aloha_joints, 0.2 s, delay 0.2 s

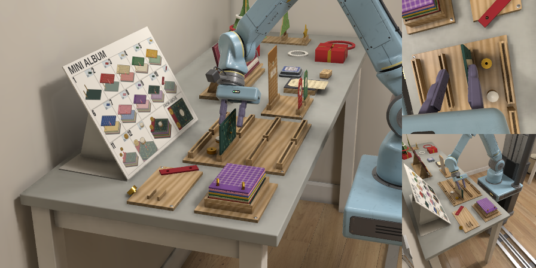R joints 1 25 2 116 32 59 40, 497 117 90, -1 59 -81, 100 0 -1, 34. Torso joints 418. Camera 22 1585 683, 32 -87 -38, -94 -34 -2
[0.019, 0.434, 0.037, 2.026, 0.560, 1.033, 0.695, 0.47, 0.418]

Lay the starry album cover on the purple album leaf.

[0.019, 0.433, 0.036, 2.026, 0.559, 1.034, 0.696, 0.00, 0.418]
